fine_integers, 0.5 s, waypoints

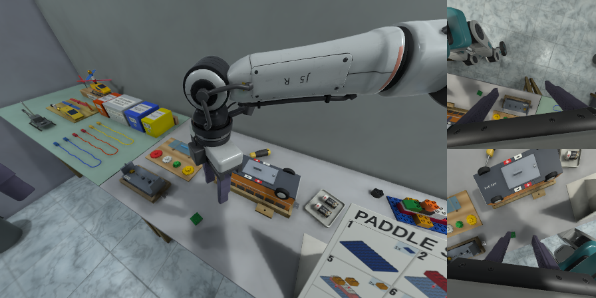R 368 51 192, -1 0 -100, -80 -60 1, 58. L 254 432 304, 0 0 -100, 0 100 0, 128. Base. Head 6 43. Camera 152 9 532, 73 8 -68, 11 -99 0
36840,5147,19180,28041,-13979,-101,5807,25431,43233,30441,1,31415,29,12800,0,0,0,1094,7515

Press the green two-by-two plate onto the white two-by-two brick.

35840,11967,10286,29082,-11876,-47,5807,25439,43227,30441,0,31414,3,12800,12,-2,3,1092,7515
